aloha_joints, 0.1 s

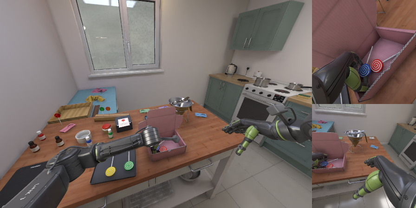R joints 53 79 -34 120 86 -65 54, 446 -272 194, 4 50 -86, 100 -8 0, 96, tips 15 -12 123, 21 106 124, 4 106 125, -13 107 122, -28 104 102. L joints 66 22 -74 99 32 -90 71, 531 39 19, 3 3 -100, -100 -4 -3, 25, tips 17 -20 107, 16 -74 108, 6 -45 63, -10 -43 56, -22 -41 51. Torso joints 319. Base. Camera 109 4 521, 88 6 -47, 7 -100 0
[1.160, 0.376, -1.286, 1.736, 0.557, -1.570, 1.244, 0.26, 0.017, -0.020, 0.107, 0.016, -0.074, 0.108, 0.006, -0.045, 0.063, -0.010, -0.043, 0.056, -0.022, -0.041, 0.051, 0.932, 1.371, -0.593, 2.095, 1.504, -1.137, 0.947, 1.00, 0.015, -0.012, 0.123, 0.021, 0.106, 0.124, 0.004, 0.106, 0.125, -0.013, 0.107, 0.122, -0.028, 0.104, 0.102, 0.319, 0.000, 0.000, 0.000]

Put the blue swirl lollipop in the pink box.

[1.138, 0.388, -1.281, 1.735, 0.575, -1.542, 1.247, 0.11, 0.017, -0.029, 0.105, 0.018, -0.065, 0.105, 0.006, -0.045, 0.062, -0.010, -0.043, 0.056, -0.021, -0.041, 0.052, 0.935, 1.366, -0.593, 2.092, 1.504, -1.143, 0.947, 1.00, 0.015, -0.012, 0.123, 0.021, 0.106, 0.124, 0.004, 0.106, 0.125, -0.013, 0.107, 0.122, -0.028, 0.104, 0.102, 0.318, 0.000, 0.000, 0.000]
